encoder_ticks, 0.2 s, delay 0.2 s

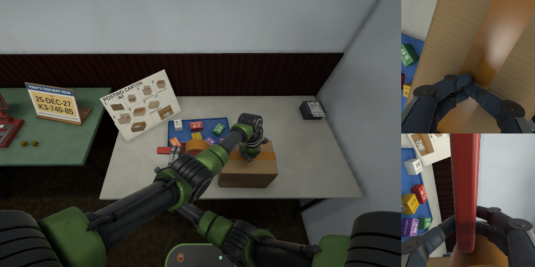R joints -55 13 64 -55 -65 81, 558 105 234, 99 -15 4, -3 9 100, 16, tips 0 -19 146, 12 16 147, -12 13 144. L joints -41 45 38 -156 92 -123, 549 -212 210, 26 0 -97, -92 -32 -24, 0, tips 0 3 144, 12 -4 146, -12 -4 146. Torso joints 784. Base. Head 0 55. Camera 107 0 1019, 57 0 -82, 0 -100 0
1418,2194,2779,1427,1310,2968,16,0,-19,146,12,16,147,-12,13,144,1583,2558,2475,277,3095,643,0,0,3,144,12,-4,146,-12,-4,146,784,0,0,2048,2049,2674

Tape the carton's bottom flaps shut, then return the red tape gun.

1413,2211,2739,1417,1303,2969,2,0,3,136,12,1,141,-12,-5,136,1583,2562,2459,277,3084,638,0,0,-16,133,12,12,138,-12,12,138,784,0,0,2048,2050,2674
